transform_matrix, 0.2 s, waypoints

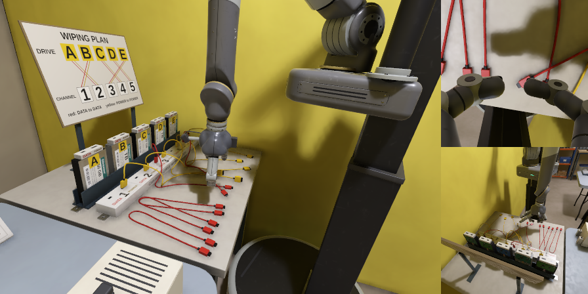R 311 253 80, 3 -4 -100, 54 -84 5, 21, tips 0 -23 157, 30 125 157, 0 21 160, -30 125 157. Base. Camera -54 755 454, 52 -76 -39, -80 -59 8
matrix: 0.844 0.536 0.033 0.311 0.537 -0.842 -0.043 0.253 0.004 0.054 -0.999 0.080; gripper: 0.021; thumb: 0.000 -0.023 0.157; index: 0.030 0.125 0.157; middle: 0.000 0.021 0.160; ring: -0.030 0.125 0.157
base: 0.000 0.000 0.000

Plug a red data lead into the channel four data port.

matrix: 0.944 0.331 0.022 0.282 0.331 -0.942 -0.054 0.272 0.003 0.059 -0.998 0.069; gripper: 0.022; thumb: 0.000 -0.024 0.157; index: 0.030 0.125 0.156; ring: -0.030 0.124 0.157
